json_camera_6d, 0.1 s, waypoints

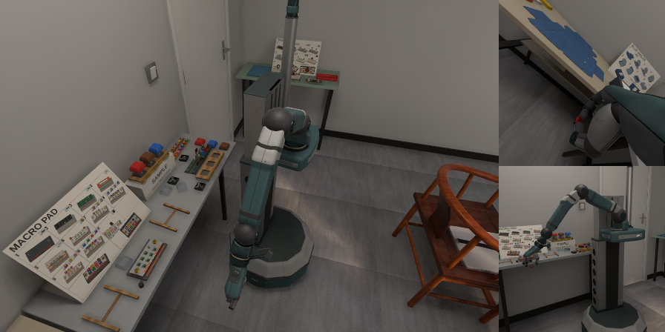R -44 436 852, -3 76 65, -37 59 -71, 3, tips 19 33 107, 19 58 108, 6 45 63. Base. Camera 1691, 1 -76 -65
{"arm": {"position": [-0.044, 0.436, 0.852], "rotation": [0.927, 0.263, -0.266, -0.373, 0.594, -0.713], "gripper": 0.003, "thumb": [0.019, 0.033, 0.107], "index": [0.019, 0.058, 0.108], "middle": [0.006, 0.045, 0.063]}, "base": [0.000, 0.000, 0.000]}

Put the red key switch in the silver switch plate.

{"arm": {"position": [-0.043, 0.436, 0.852], "rotation": [0.930, 0.258, -0.263, -0.367, 0.599, -0.712], "gripper": 0.000, "thumb": [0.019, 0.043, 0.102], "index": [0.020, 0.050, 0.104], "middle": [0.006, 0.045, 0.063]}, "base": [0.000, 0.000, -0.161]}
